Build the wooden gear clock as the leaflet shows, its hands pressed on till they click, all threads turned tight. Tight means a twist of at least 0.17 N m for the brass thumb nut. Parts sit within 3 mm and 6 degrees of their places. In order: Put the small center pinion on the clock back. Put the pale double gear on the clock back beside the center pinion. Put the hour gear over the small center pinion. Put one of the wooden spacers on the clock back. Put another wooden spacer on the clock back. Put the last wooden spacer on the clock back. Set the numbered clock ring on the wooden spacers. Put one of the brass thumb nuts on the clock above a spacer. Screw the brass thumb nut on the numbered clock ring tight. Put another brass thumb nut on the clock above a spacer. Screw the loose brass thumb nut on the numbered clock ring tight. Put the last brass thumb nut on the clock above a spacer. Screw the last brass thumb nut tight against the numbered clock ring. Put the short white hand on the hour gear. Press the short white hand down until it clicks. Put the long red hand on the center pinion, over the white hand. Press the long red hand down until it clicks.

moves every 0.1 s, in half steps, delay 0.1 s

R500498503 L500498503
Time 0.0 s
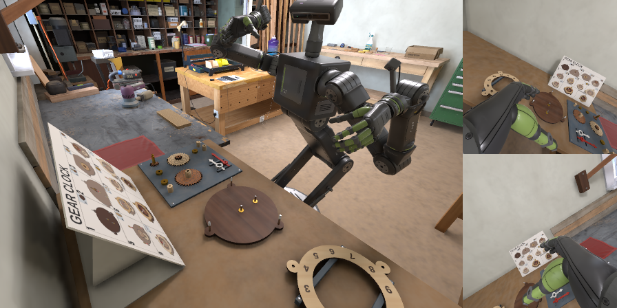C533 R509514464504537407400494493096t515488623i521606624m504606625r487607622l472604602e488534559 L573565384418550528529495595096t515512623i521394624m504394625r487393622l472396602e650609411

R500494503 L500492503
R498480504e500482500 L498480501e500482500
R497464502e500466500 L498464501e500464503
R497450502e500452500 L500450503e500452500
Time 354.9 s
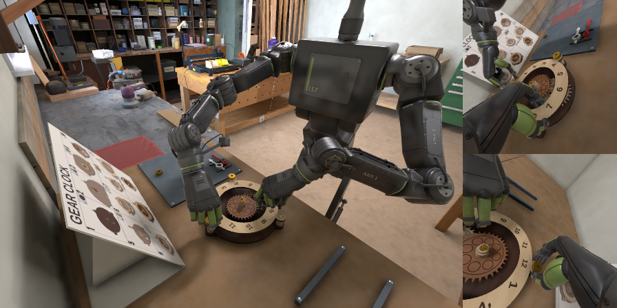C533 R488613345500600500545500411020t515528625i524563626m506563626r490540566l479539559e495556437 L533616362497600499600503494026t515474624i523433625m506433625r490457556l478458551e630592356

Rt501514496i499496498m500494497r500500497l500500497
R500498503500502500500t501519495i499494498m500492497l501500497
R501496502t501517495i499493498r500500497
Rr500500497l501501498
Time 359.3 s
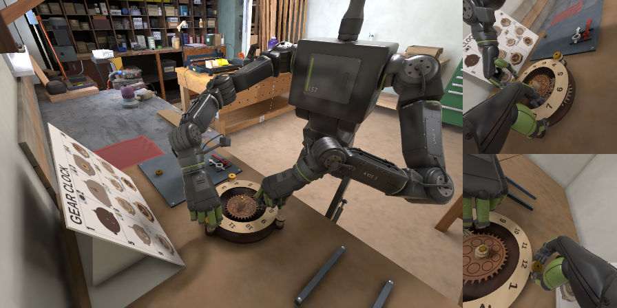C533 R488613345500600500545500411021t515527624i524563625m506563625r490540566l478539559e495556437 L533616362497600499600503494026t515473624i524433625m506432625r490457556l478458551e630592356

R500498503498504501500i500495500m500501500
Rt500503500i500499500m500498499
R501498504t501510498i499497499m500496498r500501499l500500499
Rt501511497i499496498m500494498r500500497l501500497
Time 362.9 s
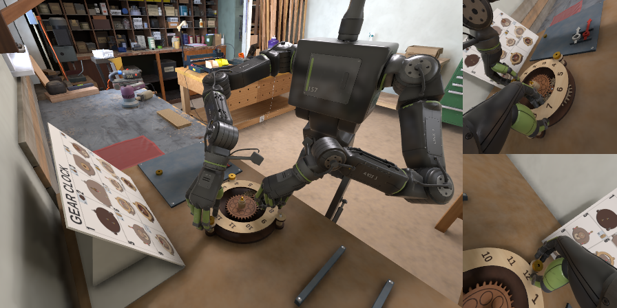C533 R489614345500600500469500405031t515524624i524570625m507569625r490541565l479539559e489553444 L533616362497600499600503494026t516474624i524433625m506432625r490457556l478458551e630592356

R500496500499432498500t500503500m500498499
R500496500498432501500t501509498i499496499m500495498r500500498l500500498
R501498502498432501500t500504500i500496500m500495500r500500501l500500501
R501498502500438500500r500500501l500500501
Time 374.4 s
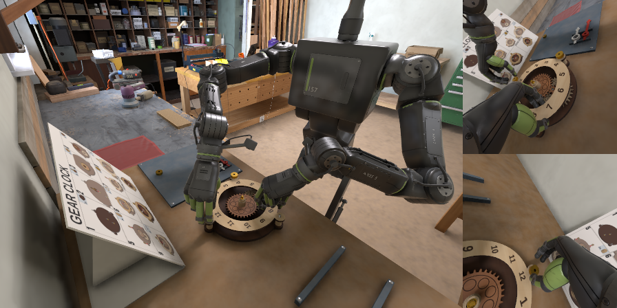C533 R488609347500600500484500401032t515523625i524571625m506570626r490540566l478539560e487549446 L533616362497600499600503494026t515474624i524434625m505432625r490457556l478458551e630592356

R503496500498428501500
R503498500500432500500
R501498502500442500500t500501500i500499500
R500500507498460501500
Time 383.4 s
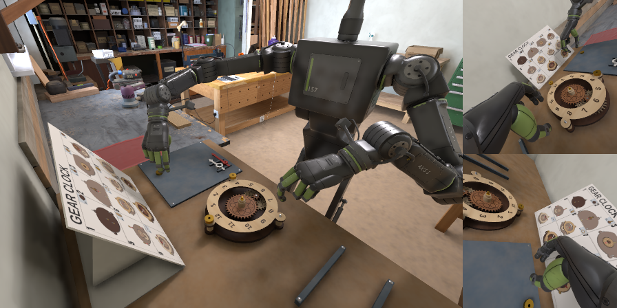C533 R445604397500600500507500400032t515523625i524570626m507570625r490540566l478539559e476548487 L542590343467594507592531524050t515485624i523421626m506421625r490459566l479461559e649589354

R454540556 L536490438512476526500
R472556536 L536490438509476526500
R489552516 L538490437509476526500
R498534504 L538490437511476524500
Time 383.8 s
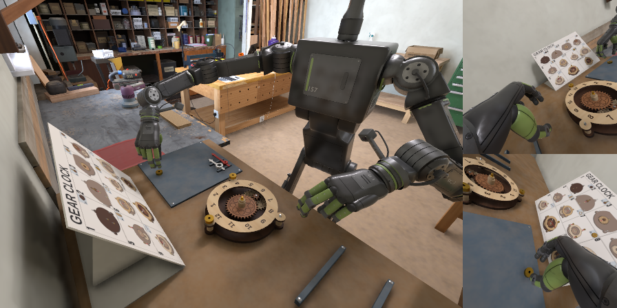C533 R437612407500600500508500400032t515523625i524570626m507570625r490540566l478539559e477552489 L548588331451587507581543540050t515485624i523421626m506421625r490459566l479461559e657590358

R502516499 L539490439511476524500
L538488440509476526500
L536490441509474526500
L534490442511476524500
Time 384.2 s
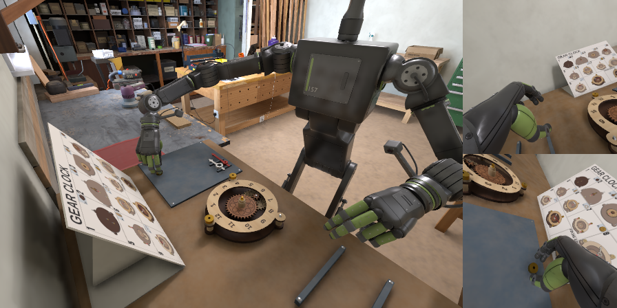C533 R436617407500600500508500400032t515523625i524570626m507570625r490540566l478539559e478554488 L556585315432574502561554558050t515485624i523421626m506421625r490459566l479461559e664593365

L534490442511476524500
L534490445511478524500
L526494458509482518500
L519494471504488512500
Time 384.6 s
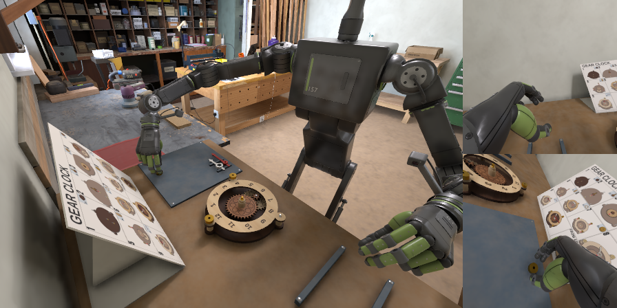C533 R436617407500600500508500400032t515523625i524570626m507570625r490540566l478539559e477554488 L562583303420560496540557571050t515485624i523421626m506421625r490459566l479461559e664596369

L510496487502494506500
hold
L501498502
hold
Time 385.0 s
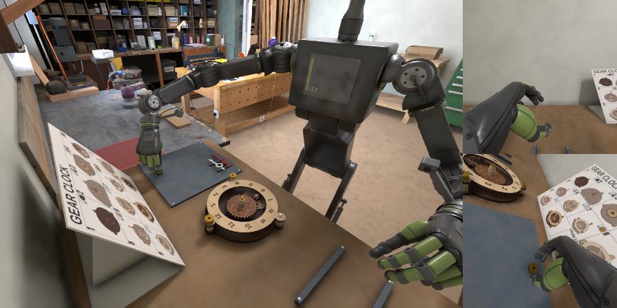C533 R436617407500600500508500400032t515523625i524570626m507570625r490540566l478539559e477554488 L564582300418557494535558574050t515485624i523421626m506421625r490459566l479461559e664597369

hold
hold
hold
L500496503
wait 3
R501510502
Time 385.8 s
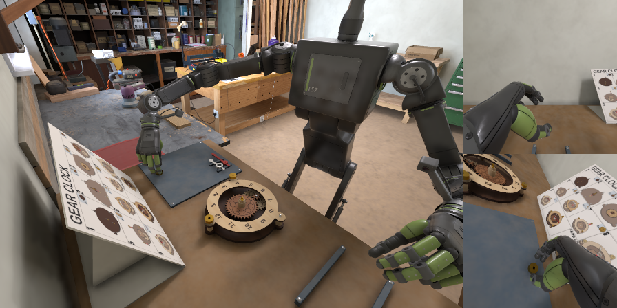C533 R436617407500600500508500400032t515523625i524570626m507570625r490540566l478539559e477554488 L563582300418557494535558574050t515485624i523421626m506421625r490459566l479461559e663597369

R500522503498500501500
R501526502
R501520502
hold
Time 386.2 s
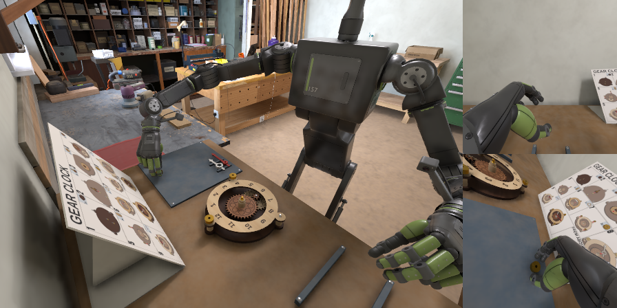C533 R436622407500600500508500400032t515523625i524570626m507570625r490540566l478539559e478557487 L563582300418557494535558574050t515485624i523421626m506421625r490459566l479461559e663597369

hold
R501500502t500506500i500494500m500495501
hold
Rt500506500i500494500m500495500
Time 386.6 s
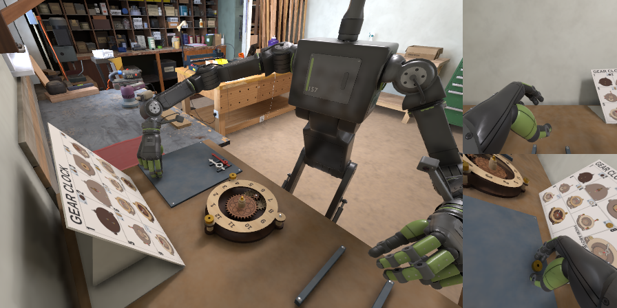C533 R436622407500600500508500400025t515526625i524566626m507567626r490540566l478539559e478557487 L563582300418557494535558574050t515485624i523421626m506421625r490459566l479461559e663597369

Rt500506499i500493499m500494499
Rt500506499i500493499m500494499
Rt500502500i500499500m500494500
Rt500506498i499498499m500499499
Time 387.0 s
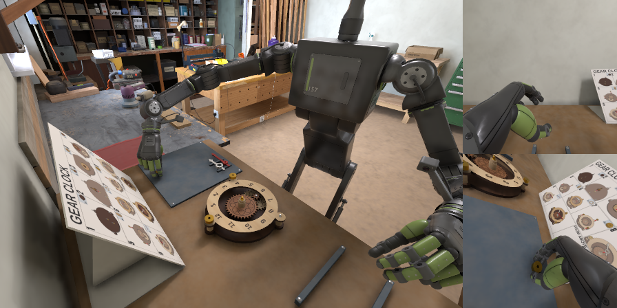C533 R436622407500600500508500400020t515527625i524561626m507561626r490540566l478539559e478557487 L563582300418557494535558574050t515485624i523421626m506421625r490459566l479461559e663597369

Rt501513497i499495498m499497498r500500498l501500498
Rt501519494i498492497m499494496r500500497
R503500500t501519494i498491497m499493497r500500497l501501497
Rm500493497r500500497
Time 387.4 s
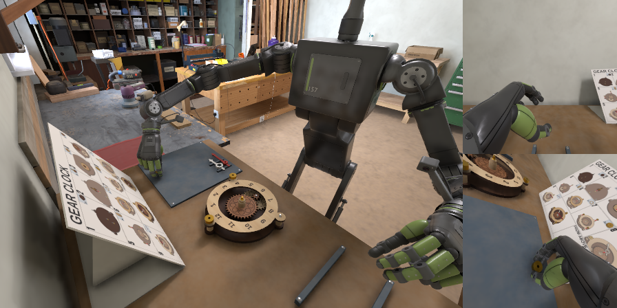C533 R436622407500600500508500400017t516529624i524561625m506561625r490540564l479539557e478557487 L563582300418557494535558574050t515485624i523421626m506421625r490459566l479461559e663597369

Ri499490497r500500497l501500498
Rt501517495r500500497l500500498
Rr500500497l500500498
hold
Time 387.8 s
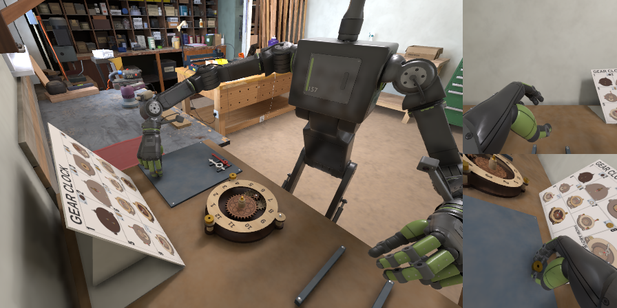C533 R436622407500600500508500400017t515529624i524561625m506561625r490540560l479540554e478557487 L563582300418557494535558574050t515485624i523421626m506421625r490459566l479461559e663597369

R501496502i498491497r500501497l500501498
R501476502500498500500
R504452499500494500500
R515426494500490500500r499501499l500501499e492464506
R530414487500488500500e492460509
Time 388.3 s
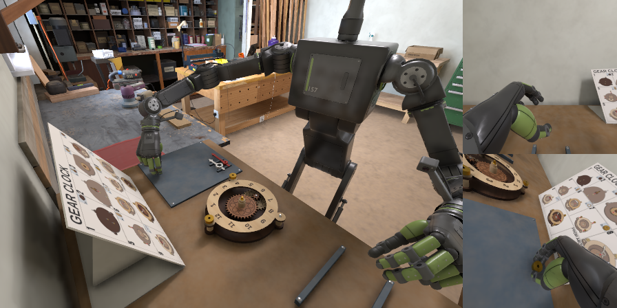C533 R436616407500600500511500401017t515529624i524561625m506561625r490541557l479541552e477553488 L563582300418557494535558574050t515485624i523421626m506421625r490459566l479461559e663597369

R554428472500486500500e495472504
R577454460500484500500r500501499e498484497 Le491506504
R590476451500486500500e498490491
R595492450500488500500e499498486
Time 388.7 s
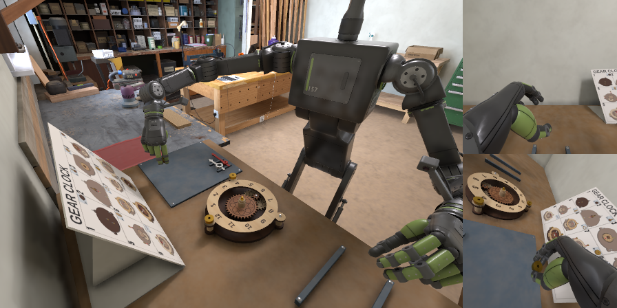C533 R449603400499600500522500402017t515529624i524561625m506561625r490542556l478542551e476548488 L563582300418557494535558574050t515485624i523421626m506421625r490459566l479461559e662598370

R596496449500488500500e499502476
R595496450499488498500e500502470
R596498449499486498500e501502464
R596498451500486500500
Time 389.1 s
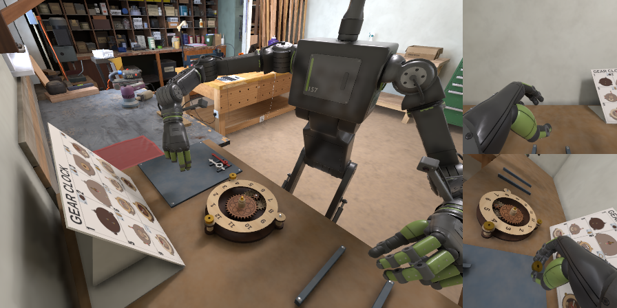C533 R469603389500600500530500405017t515529624i524561625m506561625r490542556l478542551e476548483 L563582300418557494535558574050t515485624i523421626m506421625r490459566l479461559e662598370

R596498451500488500500
R595496450500488500500
R595498450500488500500
R595498450499488498500e511500437
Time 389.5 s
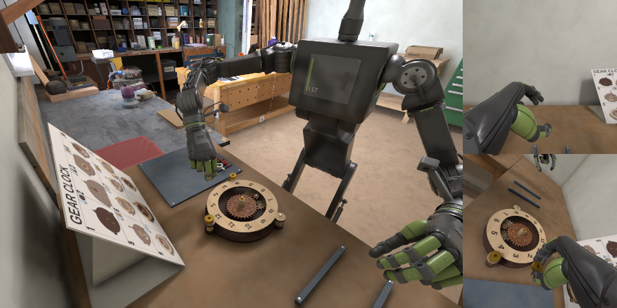C533 R489603377500600500539500408017t515529624i524561625m506561625r490542556l478542551e478549472 L563582300418557494535558574050t515485624i523421626m506421625r490459566l479461559e662598370

R595498450499488498500
R593498451500488500500
R595496450500486500500
R593498451500486500500
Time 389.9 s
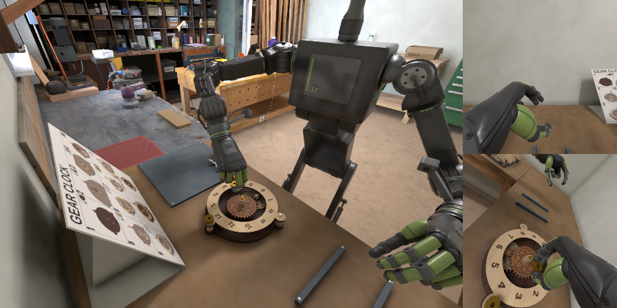C533 R510603366500600500548500412017t515529624i524561625m506561625r490542556l478542551e481550457 L563582300418557494535558574050t515485624i523421626m506421625r490459566l479461559e662598370

R593498451500488500500e534500425 L500498503
R593500454499488498500e536498428
R581508458497486500500
R563520468498486501500
